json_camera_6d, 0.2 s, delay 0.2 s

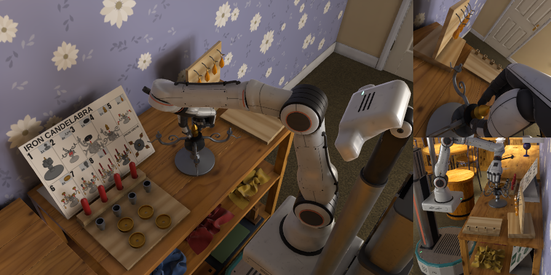R -44 -27 1386, 1 69 72, 70 -51 49, 15, tips 21 41 177, 23 91 178, 9 63 99, -14 58 88, -30 58 79. Base. Camera 1154, 1 -69 -72
{"arm": {"position": [-0.044, -0.027, 1.386], "rotation": [-0.710, -0.505, 0.491, 0.705, -0.514, 0.489], "gripper": 0.015, "thumb": [0.021, 0.041, 0.177], "index": [0.023, 0.091, 0.178], "middle": [0.009, 0.063, 0.099], "ring": [-0.014, 0.058, 0.088], "little": [-0.030, 0.058, 0.079]}, "base": [0.000, 0.000, 0.000]}

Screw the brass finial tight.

{"arm": {"position": [-0.044, -0.027, 1.387], "rotation": [-0.709, -0.505, 0.492, 0.705, -0.513, 0.489], "gripper": 0.002, "thumb": [0.001, 0.050, 0.176], "index": [0.041, 0.082, 0.178], "middle": [0.009, 0.063, 0.098], "ring": [-0.014, 0.058, 0.088], "little": [-0.030, 0.058, 0.078]}, "base": [0.000, 0.000, 0.000]}
